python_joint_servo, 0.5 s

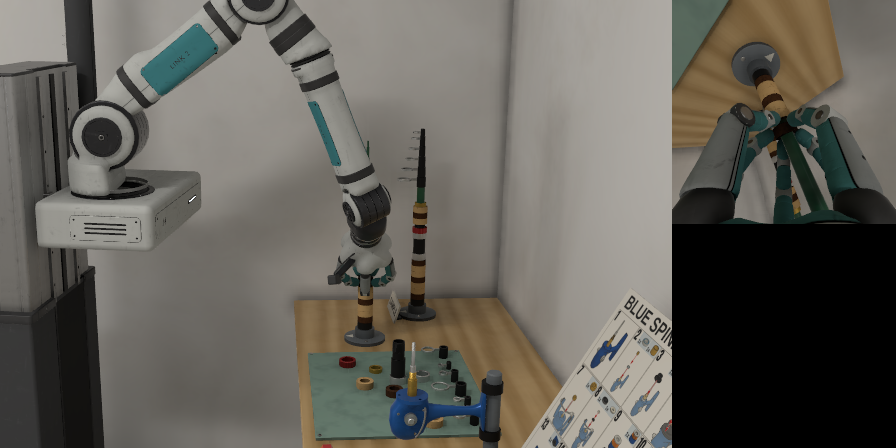R joints -7 42 116 68 44 -147, 497 217 129, -5 64 -76, -5 76 65, 28, tips 0 -21 146, 20 -7 145, 13 18 146, -13 18 146, -20 -6 146. Torso joints 744. Camera 629 -1504 681, -11 96 -25, 99 11 1
arm.servo_j([-0.120, 0.728, 2.032, 1.193, 0.769, -2.571])
arm.gripper.move(0.028)
arm.move_thumb(0.000, -0.021, 0.146)
arm.move_index(0.020, -0.007, 0.145)
arm.move_middle(0.013, 0.018, 0.146)
arm.move_ring(-0.013, 0.018, 0.146)
arm.move_little(-0.020, -0.006, 0.146)
torso.move(0.744)

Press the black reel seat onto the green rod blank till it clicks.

arm.servo_j([-0.121, 0.734, 2.032, 1.201, 0.762, -2.578])
arm.gripper.move(0.047)
arm.move_thumb(0.000, -0.032, 0.147)
arm.move_index(0.030, -0.010, 0.146)
arm.move_middle(0.019, 0.026, 0.146)
arm.move_ring(-0.018, 0.026, 0.146)
arm.move_little(-0.030, -0.009, 0.147)
